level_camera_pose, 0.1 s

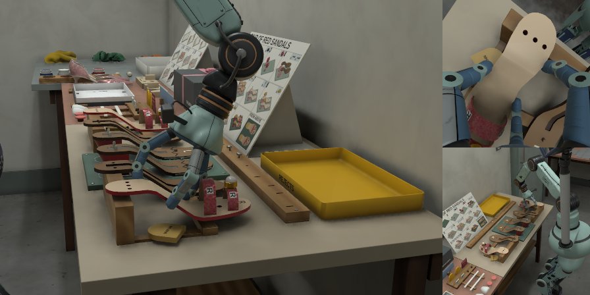R -88 316 872, -48 86 -20, -35 2 94, 81, tips 0 -47 147, 42 25 147, -43 25 147. Base. Camera 377, 0 27 96, 100 -1 0
R478579468452586480465502594081t500500500i500500500m500500500 B500500500

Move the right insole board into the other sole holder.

R478581468453586480465502594066t500510499i497493500m503493500
